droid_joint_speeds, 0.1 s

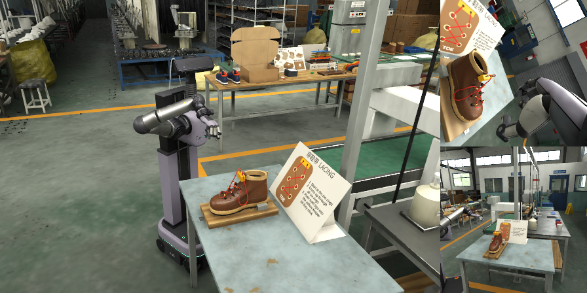R joints 154 66 64 115 -99 -86 44, 465 -253 333, 20 -23 -95, 97 -8 22, 26, tips 13 13 90, 13 65 92, 5 37 62, -8 34 55. Torso joints 676. Base. Camera 1419 -1216 968, -62 65 -44, 73 68 -1

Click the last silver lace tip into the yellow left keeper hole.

[-0.31, 0.13, 0.39, 0.09, -0.06, -0.06, 0.07, 0.68, 0.000, 0.000, 0.000, 0.000, 0.000, 0.000, 0.000, 0.000, 0.000, 0.000, 0.000, 0.000, 0.011, 0.000, 0.000, 0.00]
